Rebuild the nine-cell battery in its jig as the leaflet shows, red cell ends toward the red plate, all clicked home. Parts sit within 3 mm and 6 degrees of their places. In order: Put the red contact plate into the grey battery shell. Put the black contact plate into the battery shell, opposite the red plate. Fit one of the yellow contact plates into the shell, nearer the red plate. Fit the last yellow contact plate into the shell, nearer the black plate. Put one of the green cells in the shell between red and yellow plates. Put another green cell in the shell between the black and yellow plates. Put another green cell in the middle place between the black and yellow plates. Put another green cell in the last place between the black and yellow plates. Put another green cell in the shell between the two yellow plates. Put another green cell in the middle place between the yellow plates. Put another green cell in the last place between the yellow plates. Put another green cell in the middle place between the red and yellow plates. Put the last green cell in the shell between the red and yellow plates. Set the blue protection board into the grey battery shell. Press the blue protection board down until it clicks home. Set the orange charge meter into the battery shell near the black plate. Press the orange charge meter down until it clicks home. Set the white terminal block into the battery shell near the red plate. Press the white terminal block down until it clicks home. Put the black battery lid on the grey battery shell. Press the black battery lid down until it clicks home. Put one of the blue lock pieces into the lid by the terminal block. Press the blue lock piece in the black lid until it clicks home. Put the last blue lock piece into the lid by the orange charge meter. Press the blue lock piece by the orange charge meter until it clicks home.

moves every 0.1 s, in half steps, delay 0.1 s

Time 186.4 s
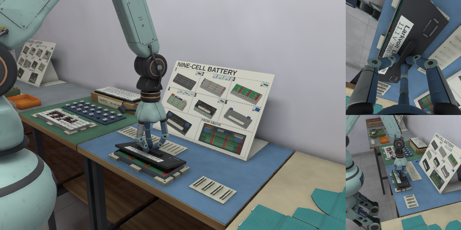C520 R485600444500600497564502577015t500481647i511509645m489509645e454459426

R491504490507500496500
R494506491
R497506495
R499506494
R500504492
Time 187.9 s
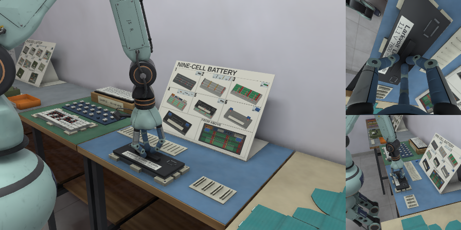C520 R483602440504600508564491576015t500481647i510509644m490509644e455458422

R500492502
R500488500
R500488500
R502492508498500500500
R505494513494500501500
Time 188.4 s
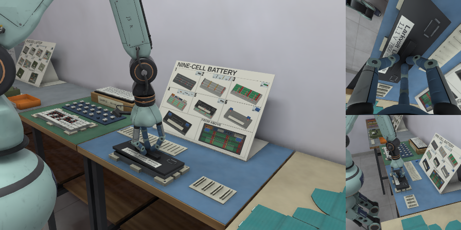C520 R483599441504600507564492577015t500482647i510510644m490509645e453456422

R506496515492500502500
R508498515492500502500
R504498509
hold
hold
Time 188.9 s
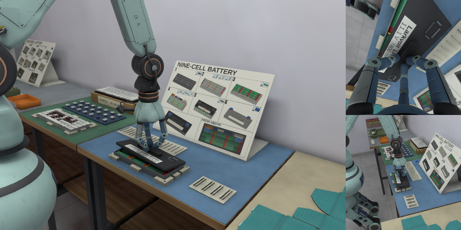C520 R485599444503600502564497577015t500482647i510510644m489509645e453457424

hold
R497506497497494503500t500507497i499494499m503497498
R494510493491488504500
R494510491
R494508493i498495498m501495498
R496508493
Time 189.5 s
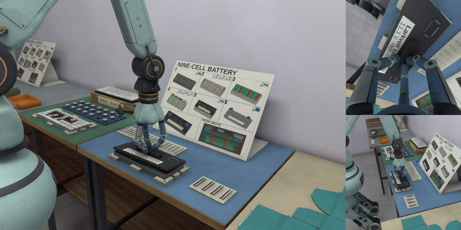C520 R483600442501600498560501580015t500482647i510510645m490510645e454458425

R499504494
R500504492
R499504490
R500504492502500500500
R499502496506498499500
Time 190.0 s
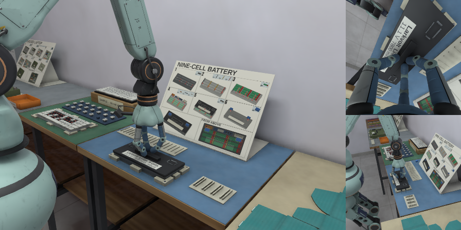C520 R483601441501600499560501580014t500482647i509510644m490509644e454459424

R500502498508500498500
R500504498506500499500t500507497i500494499m501496499
R500504500504500499500
hold
hold
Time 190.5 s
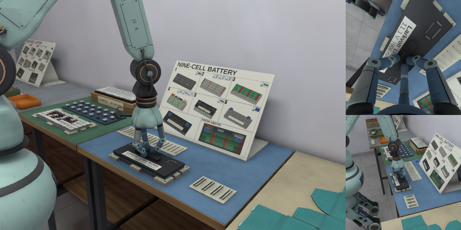C520 R483602440502600504560496580014t500482647i509510645m490509644e455458423

R500500502
R500494502
R500490500
R500488500
R504490507498500500500
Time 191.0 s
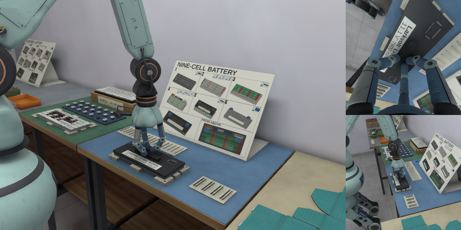C520 R483600440502600504560496580013t500483646i510510645m490509644e453457423

R505494513494500501500i498497499m501498499
R506498515492500502500m501499500
R508498515492500502500t500499503i501501503m499501503
hold
Rt500497502i503502502m497501502
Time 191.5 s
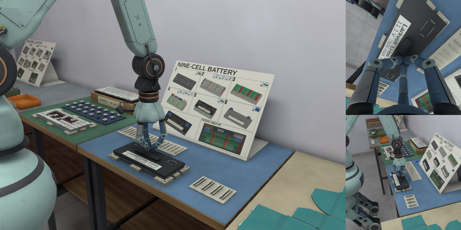C520 R485599444501600498560501580007t500488646i510505645m490506645e453458425

R500500500t500504498i495497498m504497498
Rt500501500i499500500m501499500
Ri500500501
hold
Rt500494501i506503501m495503501
Rt500486500i513508500m487507501
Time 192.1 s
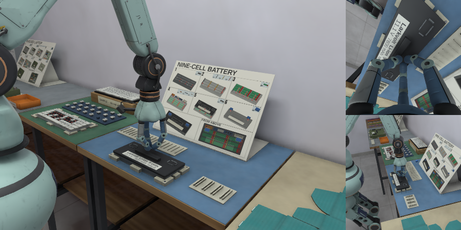C520 R485599444501600498560501580007t500488647i510505647m490506646e453458425

R500500498500502500500i512507500
R499502494500504500500
R498502490502504501500
R496504491502506501500
R496502493502506500500
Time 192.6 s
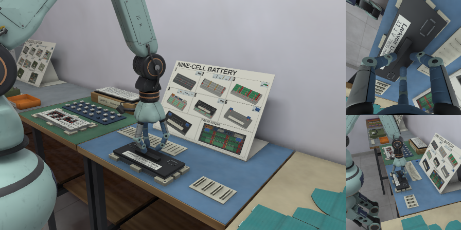C520 R484599443500600499561501579034t500475647i522513647m478512647e453458424

R499502494
R499502496500502500500
R499506496
R500510498
R500512500
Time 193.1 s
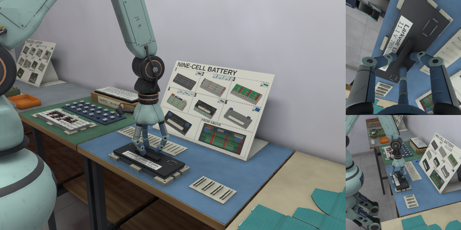C520 R484600441500600500564500577035t500475647i522513647m477513647e454458424

R500512500
R500512500
R500508500
hold
hold
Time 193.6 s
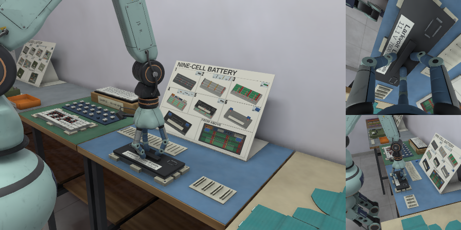C520 R484603441500600500564500577035t500475647i522513647m477512647e456460425

Rt500505500i495497500m505498500
Rt500512500i489494500m512494500
Rt500512500i489494500
Rt500501499i499499499m502499499
Rt500503496i497497496m503497496
R500504502t500504496m504496495
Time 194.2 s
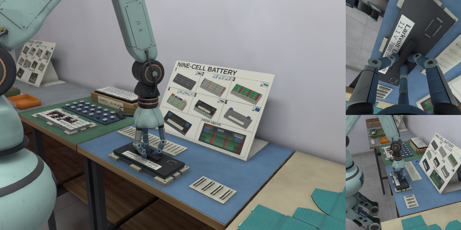C520 R484603441500600500564500577023t500480648i516510648m484510648e456460425

Rt500509497i494494497m507494496
Rm506495498
Rm505495498
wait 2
R500504500t500510496i494493497m506493497
R500510500t500515493i488489493m512490493
R500516500t500518492i485487490m516487490
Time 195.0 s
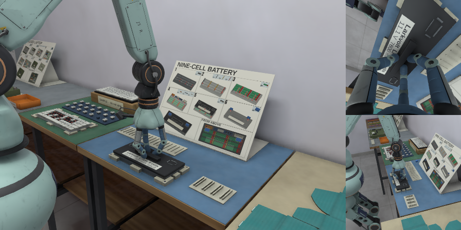C520 R484603441500600500564500577020t500480647i514509646m486509646e456460425

R500522502
R500528502i483489490m517488490
R500534502
R500534502502500500500
hold
